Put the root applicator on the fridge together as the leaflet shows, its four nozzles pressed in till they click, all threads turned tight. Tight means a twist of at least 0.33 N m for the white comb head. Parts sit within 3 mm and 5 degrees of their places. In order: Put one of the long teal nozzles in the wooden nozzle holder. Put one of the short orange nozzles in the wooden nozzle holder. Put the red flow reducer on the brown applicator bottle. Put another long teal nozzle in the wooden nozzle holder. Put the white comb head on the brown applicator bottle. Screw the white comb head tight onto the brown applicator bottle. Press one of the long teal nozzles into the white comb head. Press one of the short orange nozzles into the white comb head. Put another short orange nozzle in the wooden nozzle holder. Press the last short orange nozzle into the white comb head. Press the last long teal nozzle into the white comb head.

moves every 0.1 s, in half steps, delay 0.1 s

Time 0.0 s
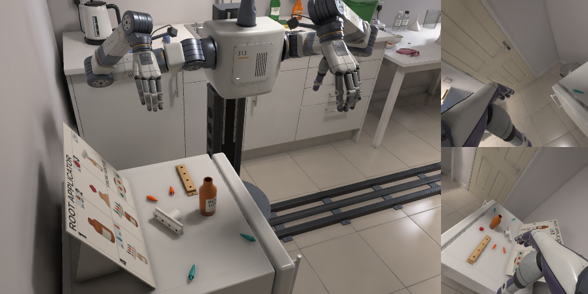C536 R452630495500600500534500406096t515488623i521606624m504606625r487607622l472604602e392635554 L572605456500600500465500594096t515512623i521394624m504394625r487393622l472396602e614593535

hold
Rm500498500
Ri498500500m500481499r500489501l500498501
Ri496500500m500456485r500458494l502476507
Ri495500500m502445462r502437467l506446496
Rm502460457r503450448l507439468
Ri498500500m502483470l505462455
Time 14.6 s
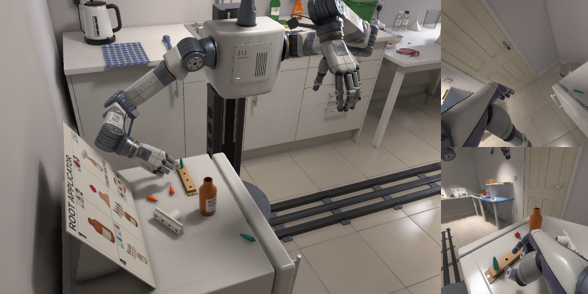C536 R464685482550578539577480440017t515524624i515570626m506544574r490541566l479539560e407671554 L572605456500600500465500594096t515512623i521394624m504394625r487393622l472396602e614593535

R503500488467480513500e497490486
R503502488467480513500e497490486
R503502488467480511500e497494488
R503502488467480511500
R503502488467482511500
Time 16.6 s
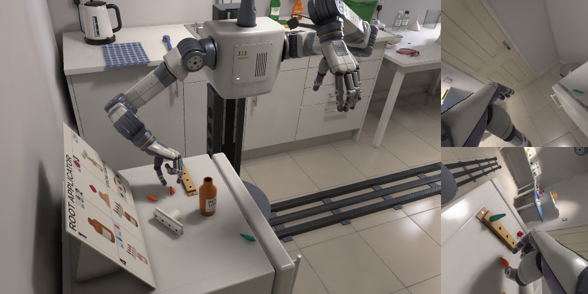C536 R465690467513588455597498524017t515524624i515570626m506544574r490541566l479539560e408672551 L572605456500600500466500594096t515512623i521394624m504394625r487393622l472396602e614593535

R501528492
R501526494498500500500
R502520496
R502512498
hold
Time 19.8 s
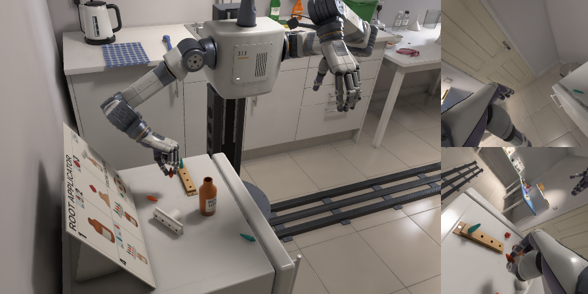C536 R465675466518595475598482501002t515534624i516558626m506544566r490541558l478541553e406666544 L572605456500600500465500594096t515512623i521394624m504394625r487393622l472396602e614593535

R498444496531522483500
R498446496531522483500
R500446496531524485500
R504450496529524485500
R514456497529522485500e491472489
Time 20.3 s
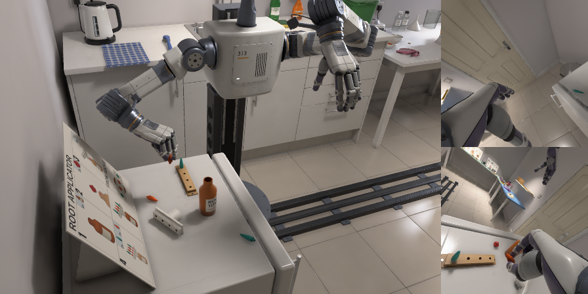C536 R465662466528596496593471476002t515534624i516558626m506544566r490541558l478541553e404660539 L572605456500600500465500594096t515512623i521394624m504394625r487393622l472396602e614593535

R526464500531522483500
R536472501531522483500
R544478500531524483500
R544488502531524485500
R538500503529524485500
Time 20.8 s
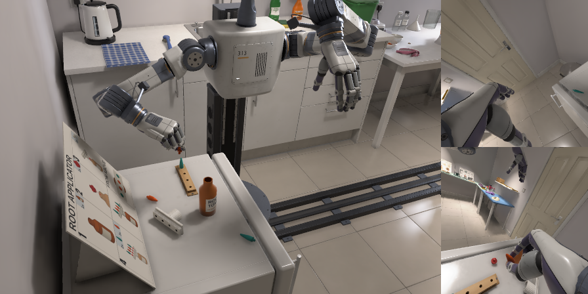C536 R474655467542590514581469450002t515534624i516558626m506544566r490541558l478541553e404656537 L572605456500600500465500594096t515512623i521394624m504394625r487393622l472396602e614593535

R526516500529524483500
R514536499531524483500
R504550498531522483500
R498556498529522483500
R496558498531524483500
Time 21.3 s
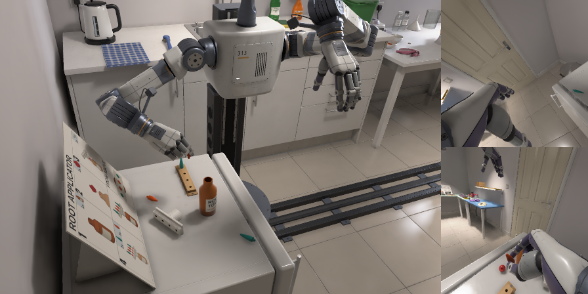C536 R478663467558578525565475429002t515534624i516558626m506544566r490541558l478541553e405663541 L572605456500600500466500594096t515512623i521394624m504394625r487393622l472396602e614593535

R496558500531524485500
R498560500529522485500
R498562498529522485500e507524532
R498560498529522485500
R496558500531524485500
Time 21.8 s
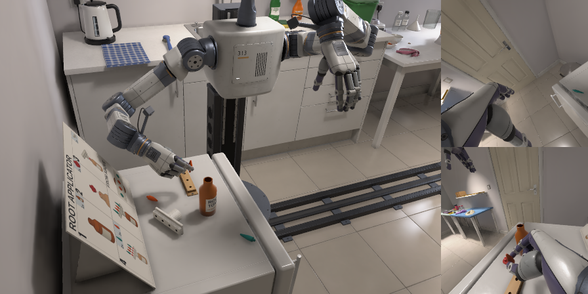C536 R478677467573561530547488412002t515534624i516558626m506544566r490541558l478541553e407670549 L572605456500600500465500594096t515512623i521394624m504394625r487393622l472396602e614593535

R498556500527520487500
R498552500521516490500
R500542500513510493500
R500532500508506497500
R500518500
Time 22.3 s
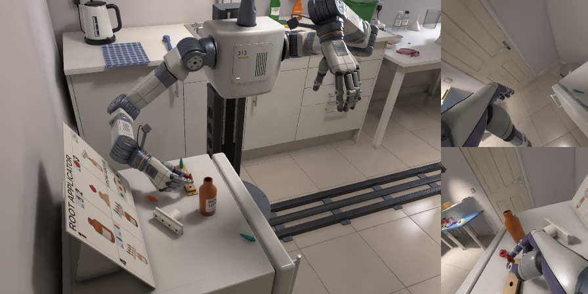C536 R478689467581550530535500406002t515534624i516558626m506544566r490541558l478541553e410675554 L572605456500600500465500594096t515512623i521394624m504394625r487393622l472396602e614593535

R500508500500502500500
hold
R500500500500500500500
hold
hold
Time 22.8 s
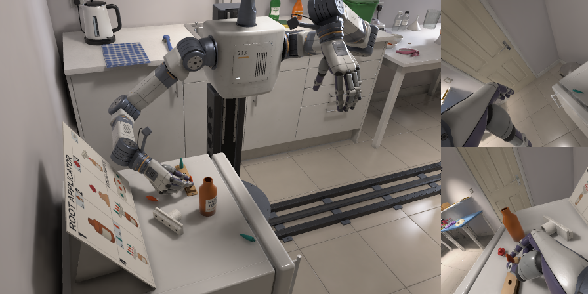C536 R478690467581550530534500406002t515534624i516558626m506544566r490541558l478541553e410675554 L572605456500600500465500594096t515512623i521394624m504394625r487393622l472396602e614593535

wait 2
R498502500502500500500
R498506498
R498508498502500498500
R500510500502500498500
R500512502
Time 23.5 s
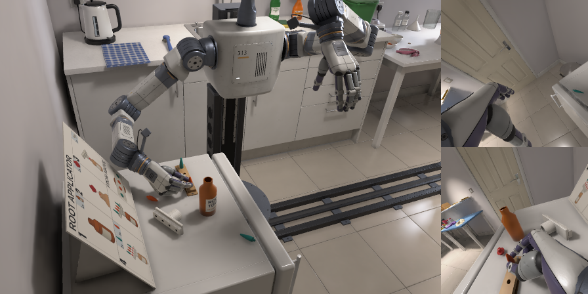C536 R478691467582549530534501406002t515534624i516558626m506544566r490541558l478541553e411676554 L572605456500600500465500594096t515512623i521394624m504394625r487393622l472396602e614593535

R500512500
hold
hold
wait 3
R500502500t501503499i500497499
Rt499500500i500499500
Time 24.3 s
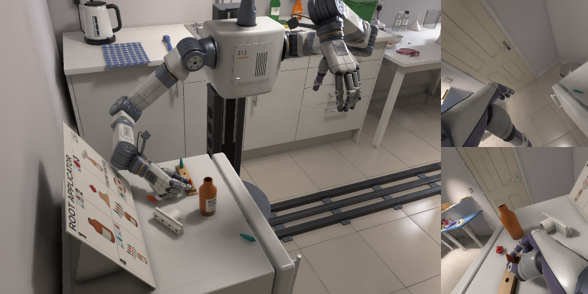C536 R478692467582549531535501406002t515534624i516558626m506544566r490541558l478541553e411677554 L572605456500600500465500594096t515512623i521394624m504394625r487393622l472396602e614593535

Rt500498500i500502500
Rt500496500i500504500
Rt500491500i499511499m500500502r500500502l500500502
Rt500493500i499509499m500501503r500498503l500500503
R496492498t500497500i499505500m500501504r500498503l500500503
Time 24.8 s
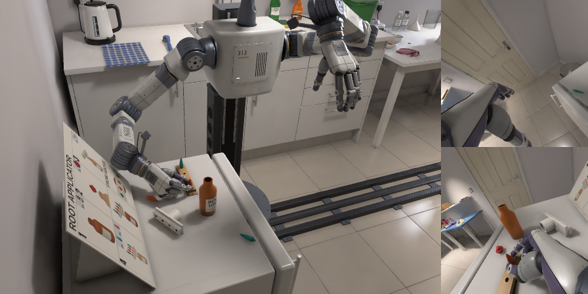C536 R478693467582549531534501406013t515527625i516566626m506544567r490541560l478541554e411677554 L572605456500600500465500594096t515512623i521394624m504394625r487393622l472396602e614593535

R490482497m500501503r500499503
R481470494i500499500m500500502l500500502
R477466492m500500502r500500502
R475462490r500500502
R479466492m500500502
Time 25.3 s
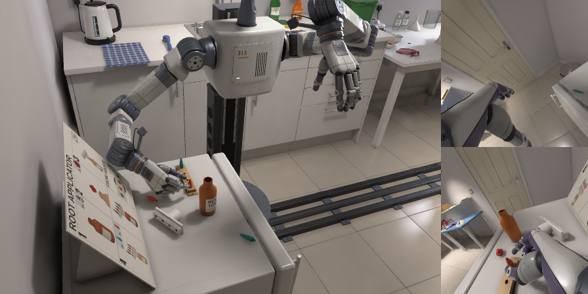C536 R474687466582549531534501406015t515526624i515568626m506545572r490539564l478540558e409674553 L572605456500600500465500594096t515512623i521394624m504394625r487393622l472396602e614593535

R488478495r500501502l501499501
Rm500499501
Rm500499501
Rl500499501
Rm500500501
R502498500498500502500t500498500i500501500
R506494499497500506500
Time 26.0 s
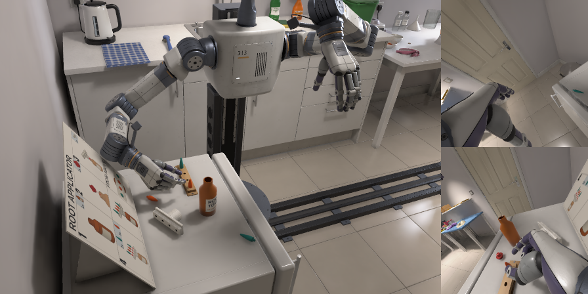C536 R472683465582549531534501406015t515526624i515568625m507544574r490540566l478539560e408672552 L572605456500600500465500594096t515512623i521394624m504394625r487393622l472396602e614593535

R514486501495500514500
R522476502492500525500
R528470501489500531500
R534470501485500536500e468438477
R538476501485500537500e469430469
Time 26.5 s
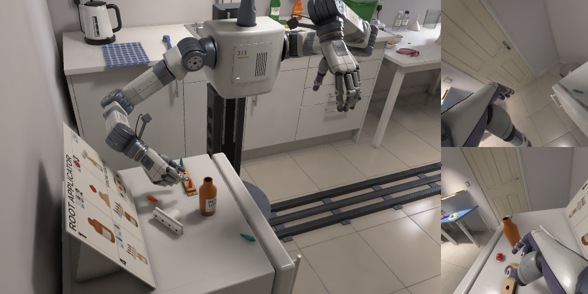C536 R476679465572565527534501406017t515524625i516569625m507544574r490540566l478539560e403663549 L572605456500600500465500594096t515512623i521394624m504394625r487393622l472396602e614593535

R542484502485500537500e474426462
R546492502485500537500
R550498501485500537500
R548502502487500537500e499428442
R543506504487500535500e515474446
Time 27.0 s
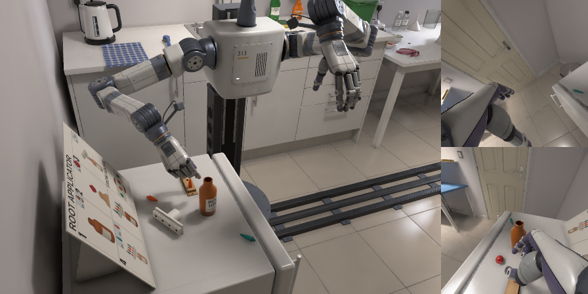C536 R486677465546587518534501406017t515524625i516569625m507544574r490540566l478539560e399644537 L572605456500600500466500594096t515512623i521394624m504394625r487393622l472396602e614593535

R540510502485500536500e531524449
R538520503485500536500e544554450
R538524501485498537500
R534530501487498537500
R530530501487500533500
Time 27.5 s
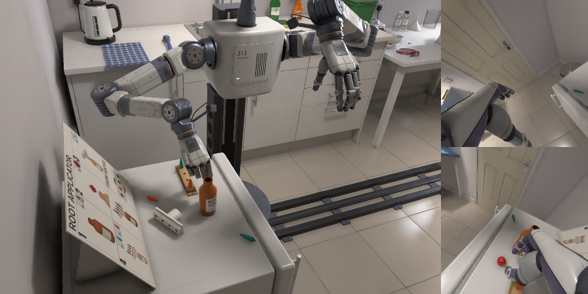C536 R495682465517598507535500406017t515524625i516569625m507544574r490540566l478539560e409654525 L572605456500600500466500594096t515512623i521394624m504394625r487393622l472396602e614593535

R524534502488500527500
R516532503492500517500
R508534501497500508500
R502532500
R500526500
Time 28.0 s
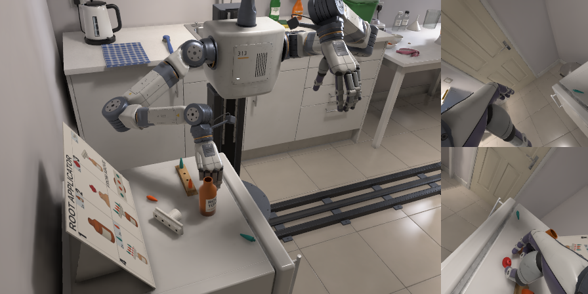C536 R499690465500600500534500406017t515524625i516569625m507544574r490540566l478539560e416661521 L572605456500600500465500594096t515512623i521394624m504394625r487393622l472396602e614593535

R500516500
R500510502
hold
R500500500
hold
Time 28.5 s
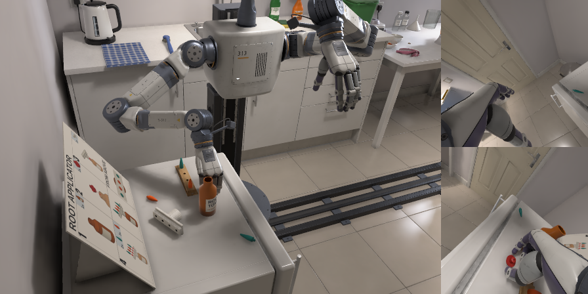C536 R499693465500600500534500406017t515524625i516569625m507544574r490540566l478539560e416662522 L572605456500600500465500594096t515512623i521394624m504394625r487393622l472396602e614593535

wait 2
Rt500506500i500495500
hold
Rt500506500i500495500
Rt500505500i500495500
Rt500504500i500495500
Rt499505500i500494500
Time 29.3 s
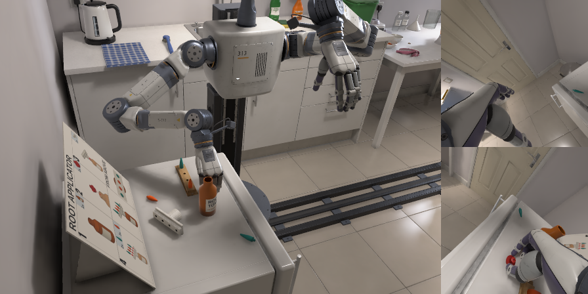C536 R499693465500600500534500406006t515532625i516562626m507544574r490540566l478539560e416662522 L572605456500600500465500594096t515512623i521394624m504394625r487393622l472396602e614593535

Rt500505500i501494500
Rt500505500i501494500
Rt501504499i501495499
Rt501510497i502489496m500500498r500500498l501501498
Rt502516494i503484493m500500497r500500497
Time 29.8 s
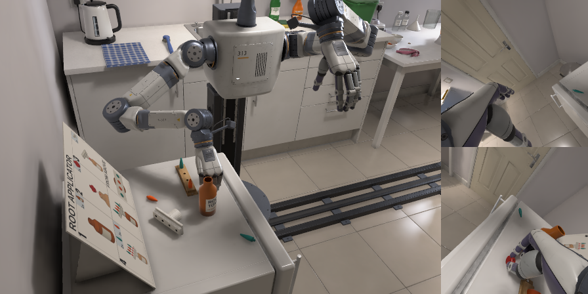C536 R499693465500600500534500406001t515534625i516558626m507544574r490540566l478539560e416662522 L572605456500600500465500594096t515512623i521394624m504394625r487393622l472396602e614593535

Rt502518493i503482492m500500497l501501497
R500498500t502519493i503480492m500500497r500500497
R500494500t501519493m500500497r500500497l501500498
R498484498m500500497r500500497l500500498
R494474499500498500500
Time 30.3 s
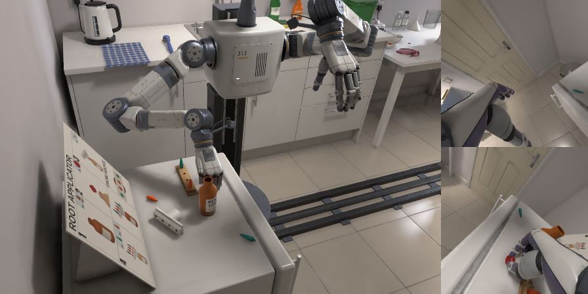C536 R499692465500600500534500406000t515536624i519558626m507544569r490540561l479540556e416662522 L572605456500600500465500594096t515512623i521394624m504394625r487393622l472396602e614593535

R484460495500496500500t502514495m500500497r500501497l500500498
R465446493500492500500m500500497l500501498
R448432485500490500500t501498502i497502502m500499506r500500504l500499504
R442422477500486500500t501500502i497501502m500499508r500499507l500499506
R449414465500484500500t501501501i498499500
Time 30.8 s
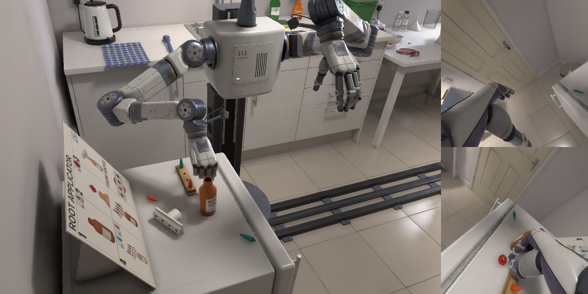C536 R491680463500600500540500408000t514541624i518552626m507543570r490540561l478539556e409650523 L572605456500600500466500594096t515512623i521394624m504394625r487393622l472396602e614593535

R466412453500482500500t501504499i500494498r500500503
R487422449500484500500t502511496i502487496m500501498r500501499l501500499
R501458468t502505498i501494498m500500497r500500497l501501497
Rm500500497r500500497
Rt502504499i501496499m500500497r500500497l500500498
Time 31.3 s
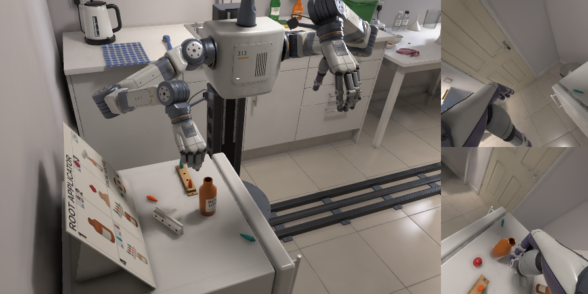C536 R486663454500600500550500414000t514541624i517551625m507543571r490540563l479540557e411647519 L572606456500600500465500594096t515512623i521394624m504394625r487393622l472396602e614593535

R498500502500500500500m500500497l500500498
Rr500501498
Rt501504498m500500499
hold
R500494500t501499499i500502500m500500501r500500501l500500501
